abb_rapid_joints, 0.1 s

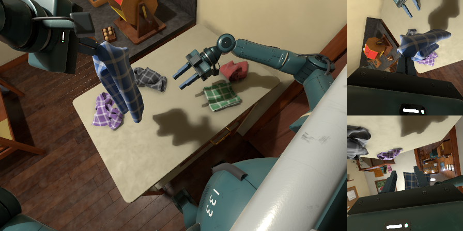R joints 57 53 -57 98 124 -54 -59, 496 -114 992, 12 90 -41, -99 14 1, 46. L joints 110 32 -62 87 99 -93 97, 498 86 1264, 39 -44 -81, -45 68 -58, 3. Torso joints 367. Base. Camera 153 85 1505, 41 -17 -90, -56 -83 -9
T_ROB_R: MoveAbsJ [57.2,53.4,-56.9,97.6,124.2,-54.3,-59.0], vmax, fine, tool0;
T_ROB_R: g_MoveTo 45.6;
T_ROB_L: MoveAbsJ [109.9,32.2,-62.0,86.6,98.8,-93.4,96.7], vmax, fine, tool0;
T_ROB_L: g_MoveTo 2.6;
Set_torso [366.8];
Set_base [0.0,0.0,0.0];

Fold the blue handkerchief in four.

T_ROB_R: MoveAbsJ [57.4,53.1,-57.1,97.7,123.9,-54.2,-58.5], vmax, fine, tool0;
T_ROB_L: MoveAbsJ [109.8,32.4,-61.9,86.9,98.8,-93.6,95.0], vmax, fine, tool0;
T_ROB_L: g_MoveTo 5.2;
Set_base [0.1,-0.1,0.0];
